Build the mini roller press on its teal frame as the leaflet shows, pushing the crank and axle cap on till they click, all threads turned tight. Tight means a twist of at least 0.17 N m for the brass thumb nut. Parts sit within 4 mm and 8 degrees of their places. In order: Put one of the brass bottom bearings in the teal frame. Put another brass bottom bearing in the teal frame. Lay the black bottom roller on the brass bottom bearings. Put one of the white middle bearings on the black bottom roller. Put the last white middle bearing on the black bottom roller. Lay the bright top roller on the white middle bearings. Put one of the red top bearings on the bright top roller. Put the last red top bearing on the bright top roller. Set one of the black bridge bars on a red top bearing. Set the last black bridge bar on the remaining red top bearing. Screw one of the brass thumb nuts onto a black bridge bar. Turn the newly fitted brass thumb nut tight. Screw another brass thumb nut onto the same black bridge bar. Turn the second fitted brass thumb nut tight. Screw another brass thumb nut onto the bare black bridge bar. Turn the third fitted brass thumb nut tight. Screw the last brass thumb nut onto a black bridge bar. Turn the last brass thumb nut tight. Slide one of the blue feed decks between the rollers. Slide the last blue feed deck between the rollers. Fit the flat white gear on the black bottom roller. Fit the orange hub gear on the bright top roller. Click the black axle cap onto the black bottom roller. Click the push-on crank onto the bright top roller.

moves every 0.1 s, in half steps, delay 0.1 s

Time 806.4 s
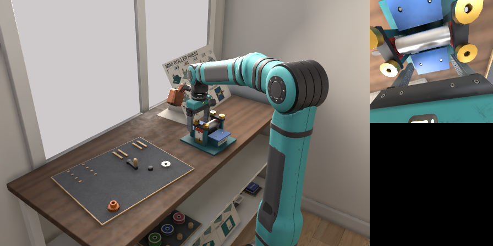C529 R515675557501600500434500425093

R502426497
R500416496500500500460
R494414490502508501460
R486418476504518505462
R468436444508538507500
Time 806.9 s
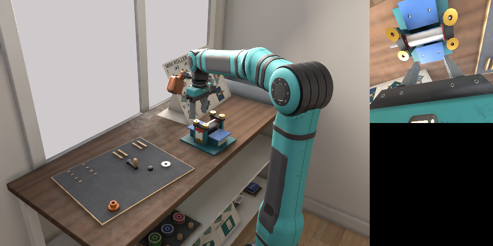C529 R514659557500600500432500426051

R450456412513558510500
R435486385517574510500
R428508374521582512500
R428526374522582510500
R432536379521580508500
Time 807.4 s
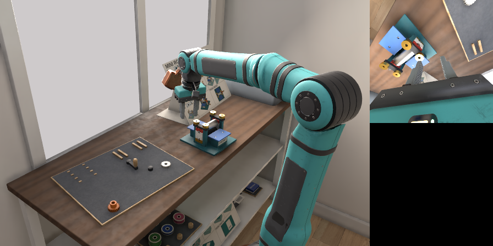C529 R501655534497599514404501471045

R436544384521578503500
R440550386521576501500
R445556393521574501500
R451560402520570498500
R460560418515560497500
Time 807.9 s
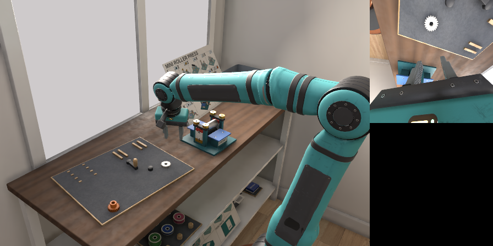C529 R488666510508595529404500527045

R470556441508540498500
R483546462503522499500
R492528482
hold
R501502498
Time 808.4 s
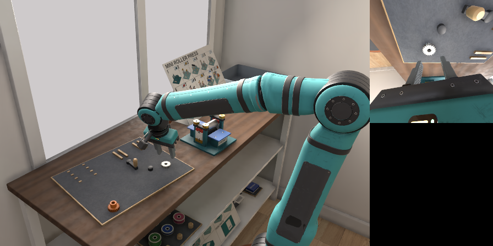C529 R484674502515594531410500544045

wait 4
R502498501
hold
hold
hold
R503502499508500495500
R503504499514500492500
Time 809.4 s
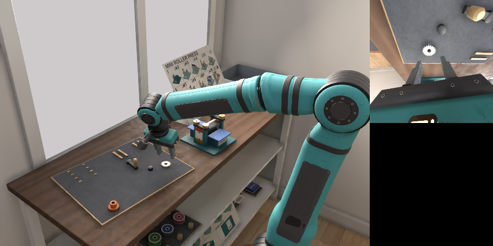C529 R484675502515594531410500544045

R501508498524500486500
R501510498532500484500
R501512498538500483500
R501512498539500481500
R501512498539500481500
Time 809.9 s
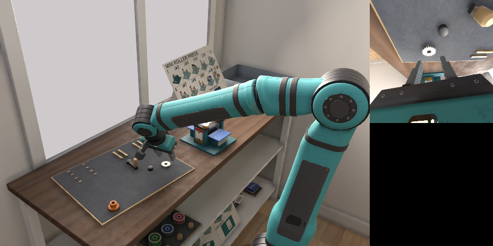C529 R484677502523585547410500544045

R501512498537500480500
R501510498533500483500
R501508498529500487500
R501514498518500492500
R503522499509500496500
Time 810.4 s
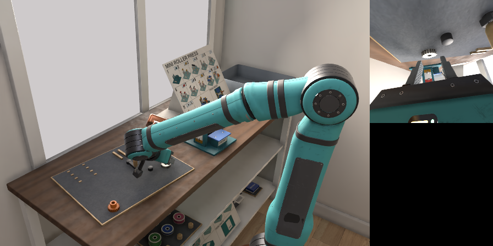C529 R484679502533566567410500544045

R503518499
R503510499
hold
R501500498500500500460
R500498500500500500460
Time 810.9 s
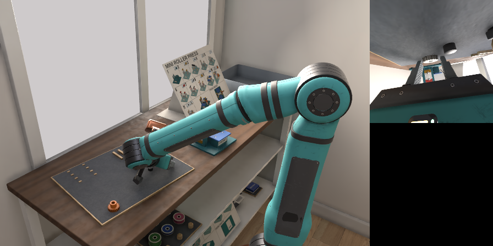C529 R484683502534563570410500544044

R500498500500500500467
hold
R503498499
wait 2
R502472501
R506444506497500501500
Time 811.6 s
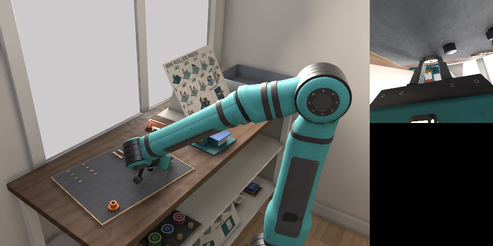C529 R484683502534563570410500544032

R519418518487502506500
R537408536476504514500
R554410555466506519500
R564420568462508522500
R570434574465508521500
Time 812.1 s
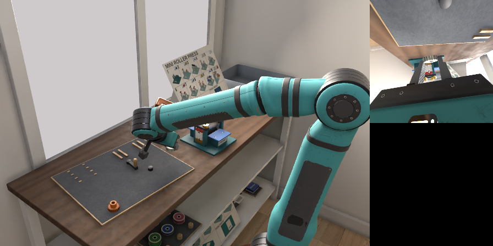C529 R490666509531575558411500546032

R571448577466508519500
R571456577467506520500
R571464577467506520500
R573468578467506520500
R574472579467508520500
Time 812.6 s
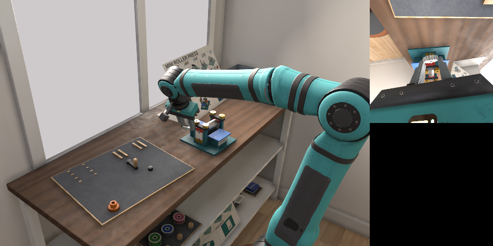C529 R505656525520592534414500551032

R575476581466508522500
R577480582466508522500
R579484586465508524500
R582488590465508524500
R584490594464508525500
